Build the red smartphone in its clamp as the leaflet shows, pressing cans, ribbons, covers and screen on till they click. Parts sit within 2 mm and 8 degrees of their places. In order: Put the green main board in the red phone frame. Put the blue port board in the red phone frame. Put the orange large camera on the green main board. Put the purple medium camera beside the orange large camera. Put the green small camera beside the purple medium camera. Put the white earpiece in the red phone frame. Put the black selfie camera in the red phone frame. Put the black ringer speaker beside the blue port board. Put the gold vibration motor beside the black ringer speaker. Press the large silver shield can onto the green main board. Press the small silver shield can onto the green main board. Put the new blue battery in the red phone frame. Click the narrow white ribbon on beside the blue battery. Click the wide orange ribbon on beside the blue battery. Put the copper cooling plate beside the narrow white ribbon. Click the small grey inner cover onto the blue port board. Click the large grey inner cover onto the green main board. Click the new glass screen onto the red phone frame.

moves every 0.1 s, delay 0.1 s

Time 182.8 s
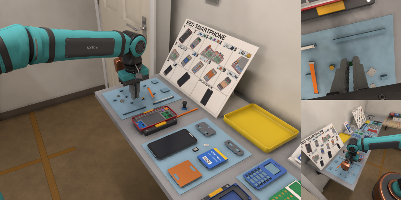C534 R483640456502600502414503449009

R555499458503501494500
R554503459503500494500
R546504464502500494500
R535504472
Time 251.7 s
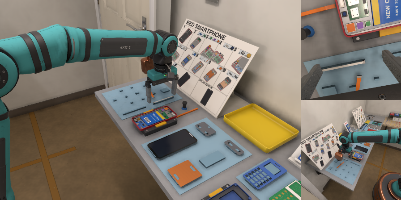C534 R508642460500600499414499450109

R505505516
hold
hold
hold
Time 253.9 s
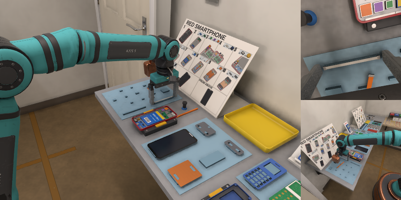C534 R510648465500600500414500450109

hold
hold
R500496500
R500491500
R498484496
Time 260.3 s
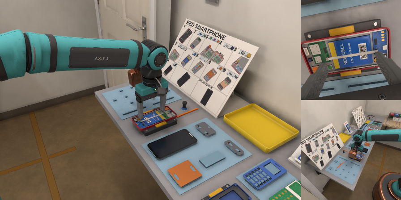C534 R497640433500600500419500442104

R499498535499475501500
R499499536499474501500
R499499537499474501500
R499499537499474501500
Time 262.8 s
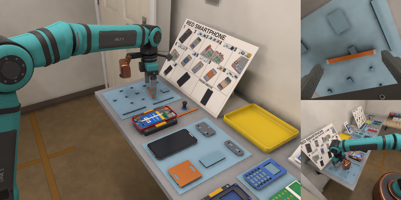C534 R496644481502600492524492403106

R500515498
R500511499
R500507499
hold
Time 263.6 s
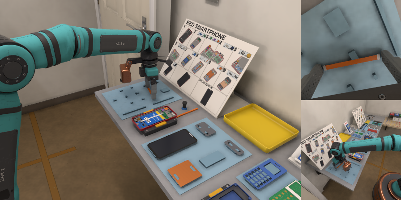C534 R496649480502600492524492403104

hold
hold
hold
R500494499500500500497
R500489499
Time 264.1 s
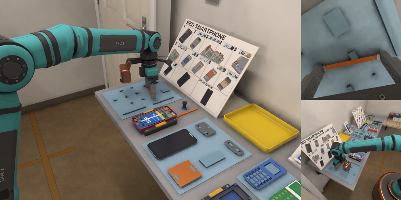C534 R496649480503600492524492403101

R500480496500502500500
R500475492500505500500
R500474484501512500500
R500478477501517500500
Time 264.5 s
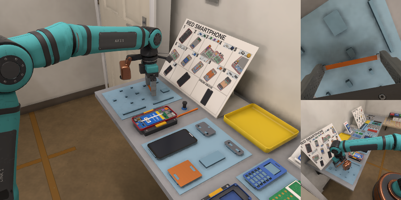C534 R496644479503600492521492403101

R501485469502522500500
R501491464502524500500
R502496462502525500500
R501498460501525500500
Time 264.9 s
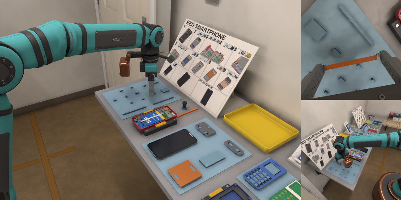C534 R497640469501600494496494400101

R501498460501525500500
R501499460501525500500
R501498460502525500500
R501499460502525500500
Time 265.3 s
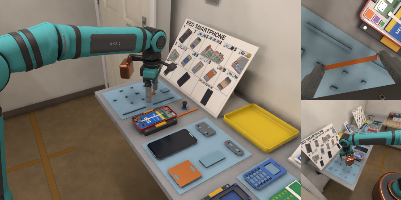C534 R498640457499600495470495405101

R501498461502525499500
R501499460501526499500
R501498461501526499500
R501499460501526499500
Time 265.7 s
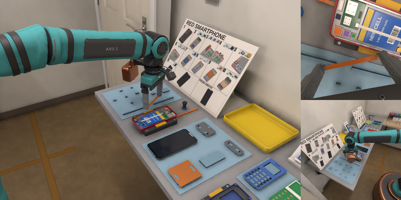C534 R498640445499600497445497416101

R501500461501525499500
R501502461501525499500
R501504463501524499500
R501505466501523499500
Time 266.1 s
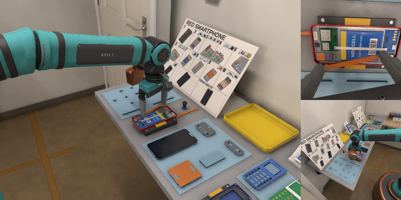C534 R499640434499600499425498434101

R500505473501519499500
R500504481500515499500
R500502489
hold
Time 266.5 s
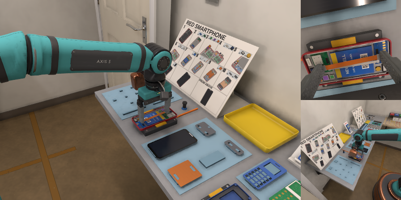C534 R500642427500600500415499448101

hold
hold
hold
R499502499
R499505499501500500500
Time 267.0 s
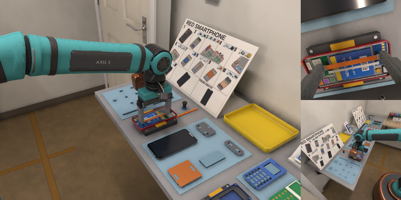C534 R500642426500600499414500450101

R499506500
R499506500
hold
R499502500
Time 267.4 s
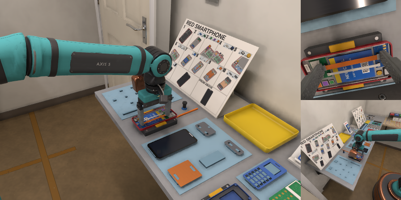C534 R500644426500600500414500450101

hold
hold
hold
R499499499500500499503
hold
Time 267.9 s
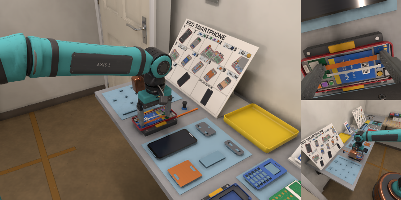C534 R500645426500600500414500450101

hold
hold
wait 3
R499496500
R499494500
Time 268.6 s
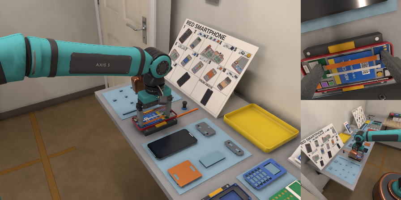C534 R500645426501600500414500450104

hold
R499495500
hold
R500498500500500500482
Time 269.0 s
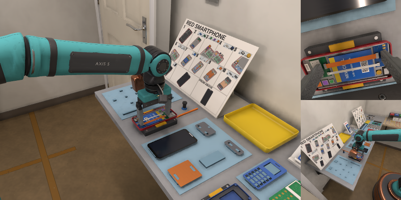C534 R499643426501600500414501450104

hold
hold
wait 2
R499501499
R499503499
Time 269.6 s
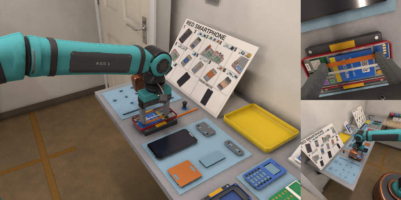C534 R500643426501600500414500450086

R499504499
R499503500
R499502500
hold
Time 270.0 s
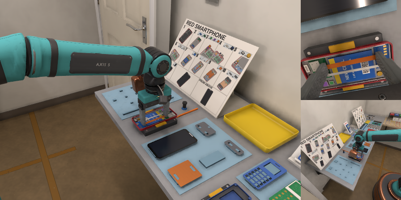C534 R500644426500600500414500450086

hold
R499497500
R499493500
R500488498500502500500
R501483495500504500500
R504484489500510500500
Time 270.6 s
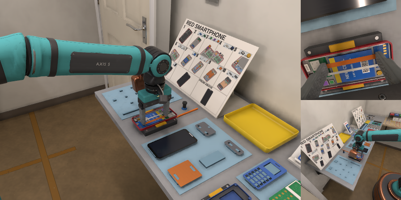C534 R500643426500600500414500450086

R506488484500515500492
R510493477500521500500
R512497472500524500500
R514498468500525500500
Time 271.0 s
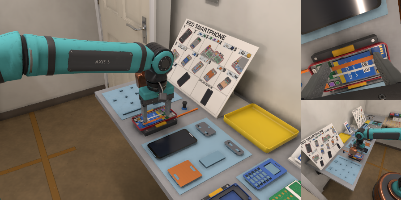C534 R502639422500600500407500464078

R514499467500526500500
R514499467500526500500
R514499467500526500500
R514499466500526499500
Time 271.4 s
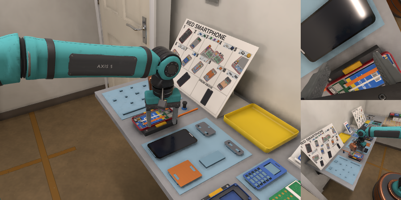C534 R506639413500600500401500488078

R514499466500526499500
R514499466499526499500
R514499466499526500500
R515499467499526500500
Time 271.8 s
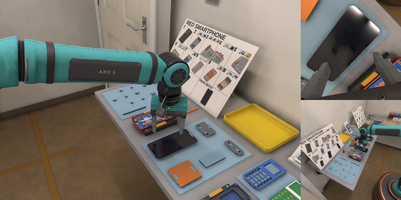C534 R511639402500600500402500519078

R515499467500526500500
R514498467500526499500
R514498466500526499500
R514498466500526499500
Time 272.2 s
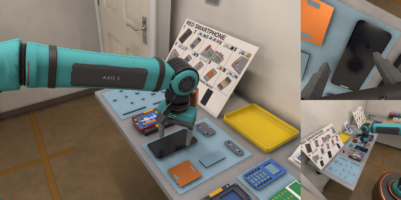C534 R516639392500600500411500545078

R514499467499526500500
R514501467499526500500
R514504468499526500500
R513507469500525500500
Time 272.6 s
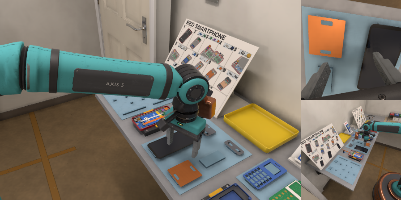C534 R521640382500600500426500568078

R512509472500524500500
R509510477500519500500
R506508484499515499500
R503505491
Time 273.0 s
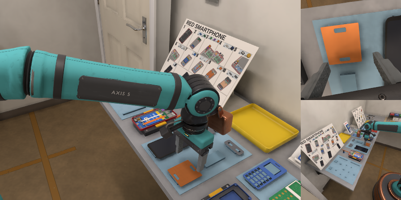C534 R525642374500600500443500582078

R500502496
hold
R499499499500500500500
hold
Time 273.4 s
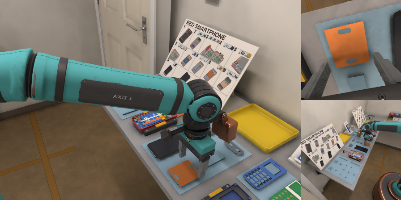C534 R526644372500600499450501586078

hold
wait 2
R498499501
hold
hold
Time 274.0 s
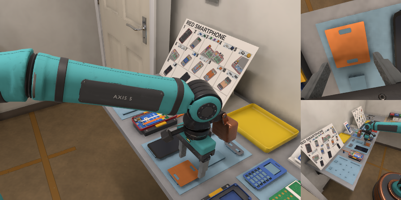C534 R526644372500600500450500586078

R498503501
R498507501
R498511501501501500500
R499512501
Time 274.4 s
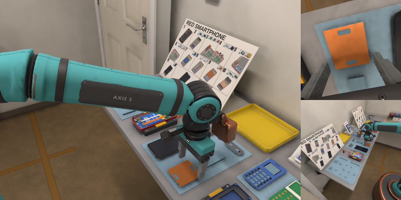C534 R526646372500600500450500586078

R499509501
R499506501
hold
hold
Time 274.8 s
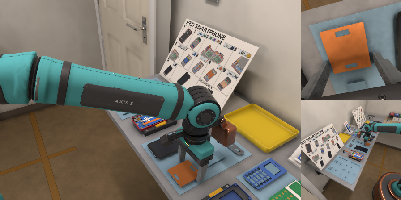C534 R526648372500600500450500587078

hold
hold
R499499500500500499489
hold
hold
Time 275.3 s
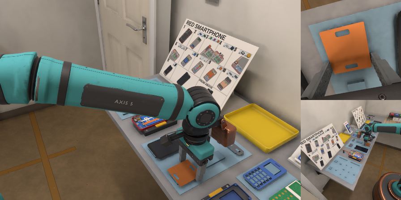C534 R526649372500600500450500587069

hold
R498496500
R498491500
R497484503
R496477508
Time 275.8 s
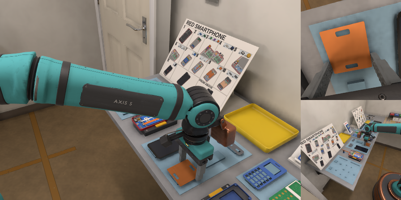C534 R526648372501600500450500587069

R493474518
R488477531500500499500
R483482544
R479489554501500498500
